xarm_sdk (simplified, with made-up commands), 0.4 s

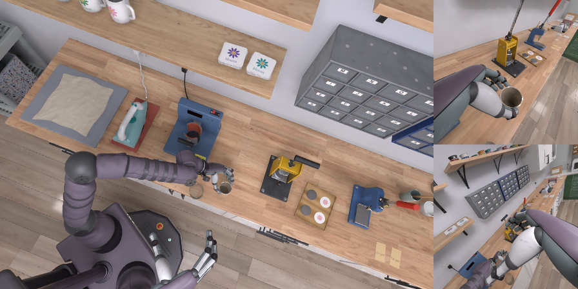R 351 -117 656, 53 63 -57, 77 -63 1, 114, tips 15 -24 137, 21 109 141, 4 109 141, -13 110 136, -28 111 118. L 601 -60 170, -13 -64 -76, -99 5 13, 56, tips 18 -18 143, 24 -85 144, 4 -94 140, -12 -94 136, -27 -97 121. Camera 380 -126 1302, 28 20 -94, 76 -64 9
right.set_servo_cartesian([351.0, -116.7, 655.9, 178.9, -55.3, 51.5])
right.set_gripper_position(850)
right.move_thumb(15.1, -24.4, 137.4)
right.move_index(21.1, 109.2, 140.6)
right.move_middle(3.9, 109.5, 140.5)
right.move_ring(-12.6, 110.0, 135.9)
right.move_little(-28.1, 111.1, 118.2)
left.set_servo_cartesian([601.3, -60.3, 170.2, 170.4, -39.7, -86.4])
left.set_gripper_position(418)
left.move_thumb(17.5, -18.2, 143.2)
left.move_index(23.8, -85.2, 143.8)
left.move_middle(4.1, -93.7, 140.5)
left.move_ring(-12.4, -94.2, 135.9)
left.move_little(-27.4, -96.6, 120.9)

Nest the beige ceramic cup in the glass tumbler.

right.set_servo_cartesian([351.0, -116.2, 655.9, 178.7, -55.3, 51.6])
left.set_servo_cartesian([529.0, 7.4, 184.4, 164.5, -38.8, -82.0])
left.set_gripper_position(307)
left.move_thumb(20.1, -35.2, 140.6)
left.move_index(22.3, -67.7, 142.0)
left.move_middle(4.1, -93.8, 140.5)
left.move_ring(-12.5, -94.3, 136.0)
left.move_little(-27.2, -96.8, 121.0)
